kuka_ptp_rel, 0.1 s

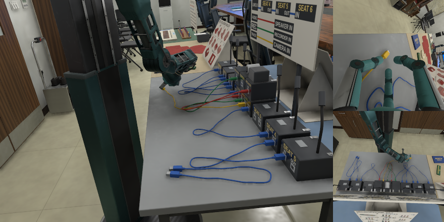R joints -89 14 71 45 -97 -11, -89 428 53, -67 49 -55, 29 86 42, 30, tips 0 -23 153, 20 12 153, -20 12 152. Torso joints 738. Base. Camera 631 -683 508, -50 75 -43, 85 51 -10

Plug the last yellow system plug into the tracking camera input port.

PTP_REL {A1 -1.53, A2 1.27, A3 -1.80, A4 -0.55, A5 1.29, A6 0.94}
GRIP(29.9)
